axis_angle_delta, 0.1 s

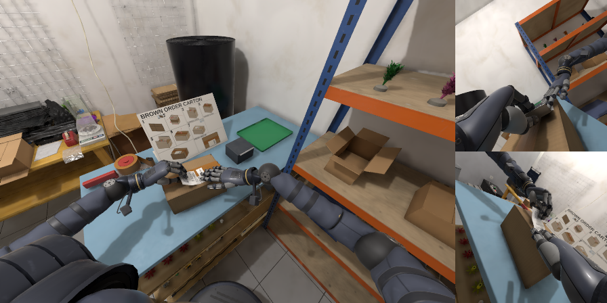R 462 147 849, 1 31 -95, 3 95 31, 31, tips 55 104 75, 27 144 95, 4 155 99, -18 146 97, -40 123 85. L 426 296 923, 50 -56 -65, -53 40 -75, 0, tips 15 -41 124, 21 -53 124, 4 -54 124, -13 -52 121, -27 -53 110. Base. Head 17 43. Camera 129 25 1398, 70 22 -68, 30 -96 0

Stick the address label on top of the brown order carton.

right position: 0.0 -0.1 -0.4; rotation: -0.98 0.16 0.15 1.3; gripper: 2.9; thumb: 0.0 0.0 0.0; index: 0.0 -0.2 0.3; middle: 0.1 -0.4 0.4; ring: 0.1 -0.1 0.1
left position: 0.0 0.0 0.0; gripper: 0.1; thumb: 0.0 0.2 0.0; index: 0.0 -0.2 0.0; middle: 0.0 -0.2 0.0; ring: 0.0 -0.3 0.0; little: 0.0 -0.3 0.0
base: 0.0 0.0 0.0
head: -0.1 0.0
